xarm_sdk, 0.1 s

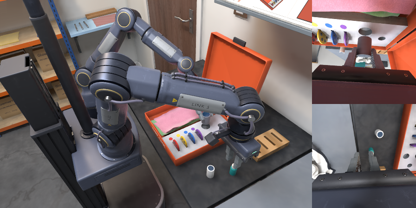R 351 -508 151, 0 0 -100, 0 100 0, 23. L 432 -258 92, 0 -71 -71, 100 0 0, 34. Base. Camera 28 -776 725, 26 71 -65, 90 -43 -10
right.set_servo_cartesian([350.6, -508.2, 150.7, 179.9, 0.0, -179.9])
right.set_gripper_position(176)
left.set_servo_cartesian([432.5, -258.4, 91.7, 179.8, 44.9, 89.8])
left.set_gripper_position(265)
base.move(0.0, 0.0, 0.0)

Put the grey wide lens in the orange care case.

right.set_servo_cartesian([350.7, -508.1, 150.4, 179.9, 0.0, -179.9])
left.set_servo_cartesian([432.2, -260.1, 75.4, 179.7, 45.0, 89.7])
left.set_gripper_position(10)
base.move(0.1, 0.0, 0.0)
